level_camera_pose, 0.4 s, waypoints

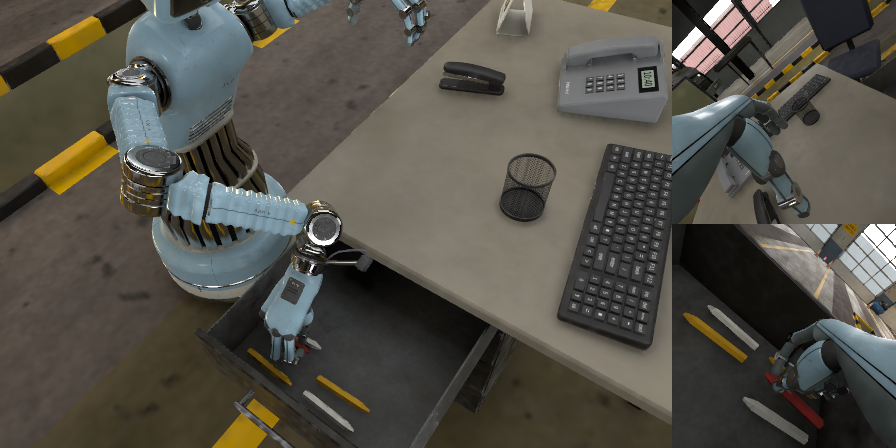R -147 891 448, 5 100 8, -53 9 -84, 5, tips 16 77 126, 26 97 127, 7 98 128, -9 63 63, -21 62 55. L 41 516 894, 0 100 0, -79 0 61, 108, tips 16 -23 126, 25 -155 127, 6 -155 127, -11 -156 122, -28 -156 103. Camera 943, -6 77 64, 100 8 0
R463723362505600508447509416005t500500500i500500500m500500500r500500500l500500500 L510629473500600500421500561108t500500500i500500500m500500500r500500500l500500500

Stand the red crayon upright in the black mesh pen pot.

R466709363510599508451512414000t500506498i499497499m500494497r499501497l500501498
